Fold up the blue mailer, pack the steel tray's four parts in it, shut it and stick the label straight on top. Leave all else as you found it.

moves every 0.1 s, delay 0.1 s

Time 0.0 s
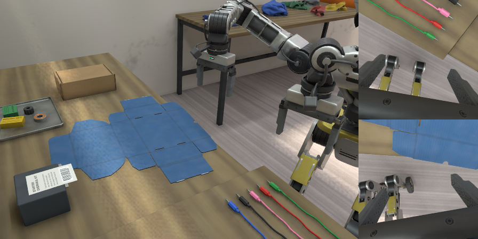C531 R530608482500600500426500567110e556557550 L577605404500600500426500567110e646560385

hold
B500500498
B500500493
B500500485
B500500476
R500500501 B500500469
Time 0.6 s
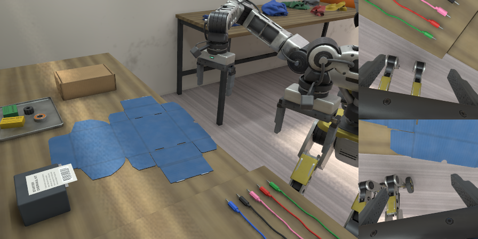C531 R530608486500600500428500569110e559557554 L574605407500600500428500569110e642560386

B500500462
L499500501 B500500455
B500500448
R500500501 B500500442
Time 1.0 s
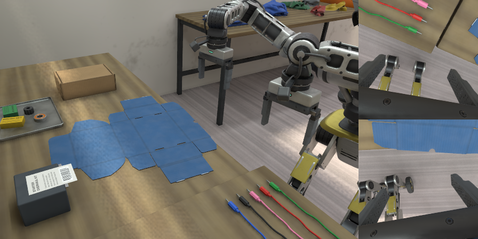C531 R531608502500600500437500577110e569557566 L566605418500600500437500577110e629560389

B500500436
B500500431
B500500427
B500500424
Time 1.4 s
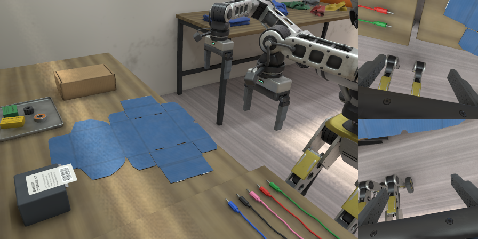C531 R538608527500600500453500588110e588557583 L555605437500600500453500588110e611560397

B500500420
B500500418
L500500501 B500500416
B500500415
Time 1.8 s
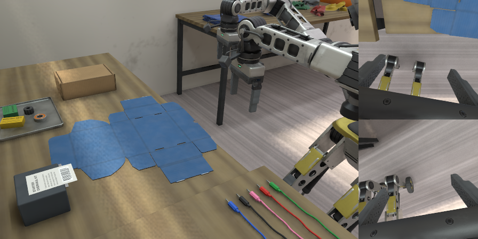C531 R552608554500600500475500597110e614557598 L548605463500600500475500597110e592560412

B500500414
B500500415
R501500500 B500500416
B500500418
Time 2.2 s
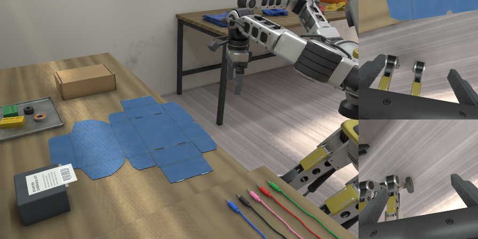C531 R573608579500600500500500600110e645558606 L547605493500600500500500600110e577560431

B500500420
B500500424
B500500428
B500500432
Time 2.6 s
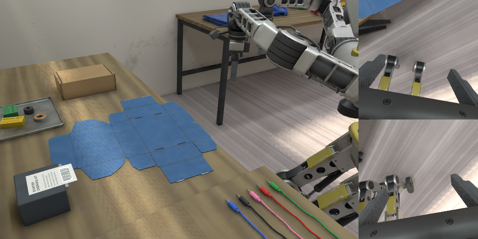C531 R599608597500600500523500597110e673558606 L552605519500600500523500597110e567560451

R499500500 L500500499 B500500437
B500500443
B500500450
B500500456
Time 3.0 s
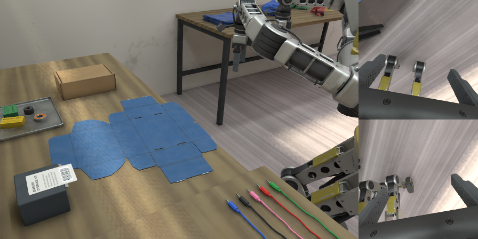C531 R620608606500600500541500591110e694557602 L561605537500600500541500591110e564560468

B500500463
B500500470
R499500500 L499500499 B500500478
B500500485
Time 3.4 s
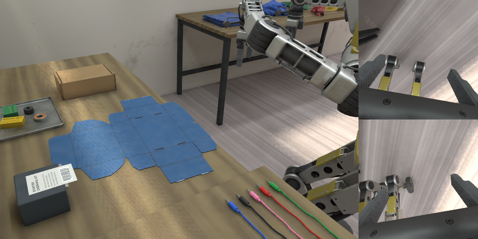C531 R633608609500600500550500587110e705557598 L567605547500600500550500587110e563560477

hold
B504500498
B513500499
R499500500 B525500498
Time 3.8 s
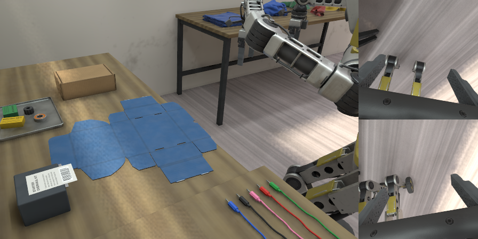C531 R635608610500600500552500586110e705557598 L567605549500600500552500586110e561560479

B537500497
B546500496
B554500496
B560500495
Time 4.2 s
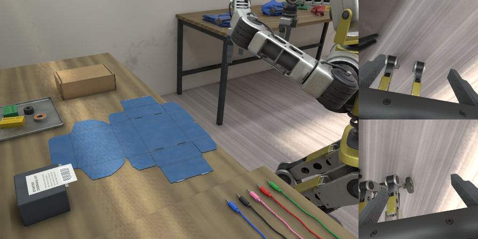C531 R622608619500600500552500585110e690557607 L554605559500600500552500585110e545560489

B565499495
B568499494
L500500500 B568500494
B566500494
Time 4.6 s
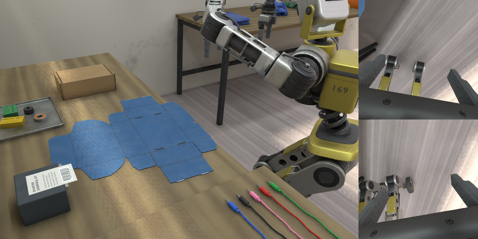C531 R600608634500600500554500584110e668557622 L531605575500600500554500584110e521560506

B563500495
B558500495
B551500496
B542500497
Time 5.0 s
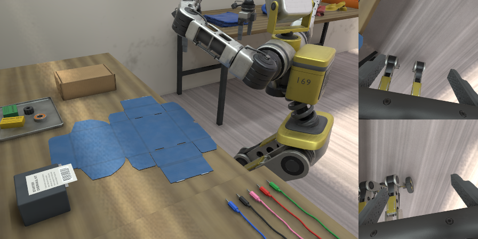C531 R580608649500600500555500583110e649557635 L510605591500600500555500584110e499560521

B532500498
B520500498
B509500499
B502500503
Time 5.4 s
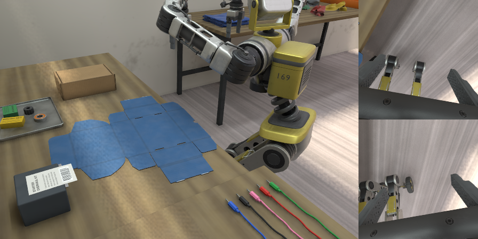C531 R570608656500600500556500583110e641557640 L500605598500600500555500583110e491560527

B500500511
B502500521
R499500500 B504500531
B505500541
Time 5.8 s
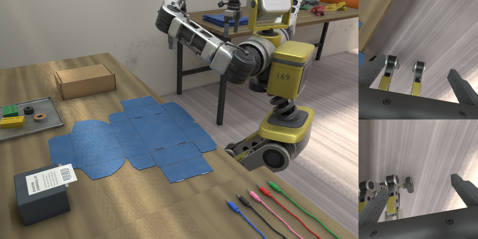C531 R565608655500600500552500585110e634557643 L497605594500600500552500585110e491560522

R499500500 L499500499 B505500549
B506500557
R499500500 B506500563
B507500569
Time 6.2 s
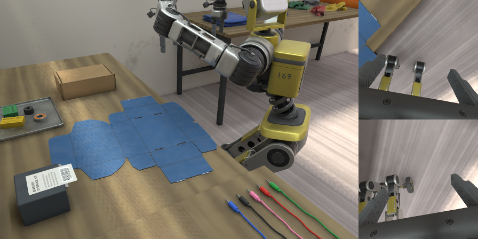C531 R544608651500600500538500592110e612557650 L486605581500600500538500592110e491560507

R499500499 B507501574
B508501578
L499500499 B508501581
B508500583
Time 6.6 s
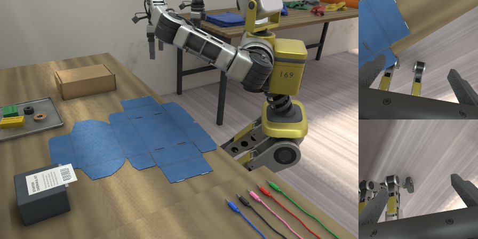C531 R514608639500600500517500599110e580556653 L474605558500600500517500599110e495560486

B508500583
B508500582
B508501579
B508501576
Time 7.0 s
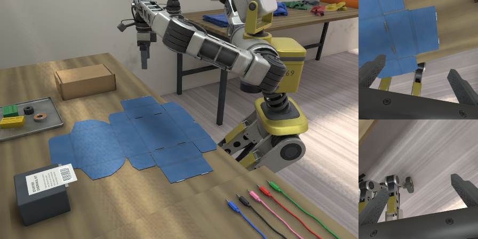C531 R486608619500600500493500600110e547556649 L466605530500600500492500600110e505560466

B507501572
B506500567
B506500560
B505500553
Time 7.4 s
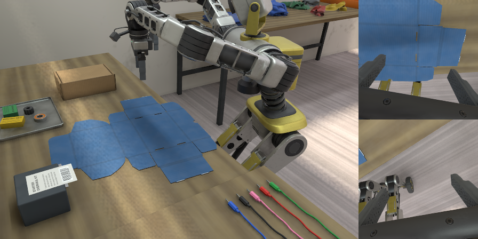C531 R467608597500600500472500596110e521556639 L466605506500600500472500596110e516560452

R500500501 L500500501 B504500545
R501500501 B504500536
B503500527
B502500517
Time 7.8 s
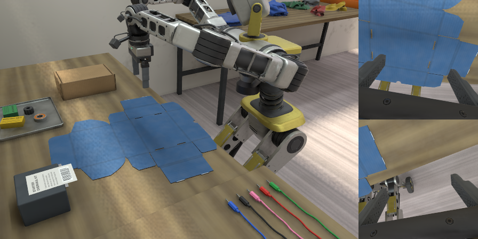C531 R457608582500600500460500592110e508557632 L468605492500600500460500592110e523560445

R501500501 L500500501 B501500507
hold
hold
hold
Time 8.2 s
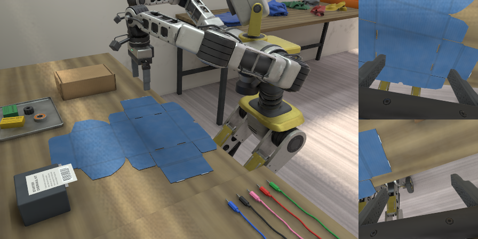C531 R456608580500600500458500591110e506557631 L468605490500600500458500591110e524560445

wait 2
R500500501
R500500503499501500500
R500501505499503500500
R499501507498504500500e505504505
